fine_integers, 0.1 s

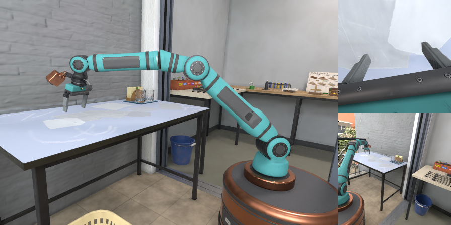R 956 556 810, 25 4 -97, -17 99 0, 107. Base. Camera 30 1199 1015, 49 -85 -20, -86 -51 4
95585,55609,81039,-2402,28747,238,10699,0,0,0

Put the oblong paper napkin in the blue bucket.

95493,55504,79625,-2396,28746,238,10699,-6,-15,-3
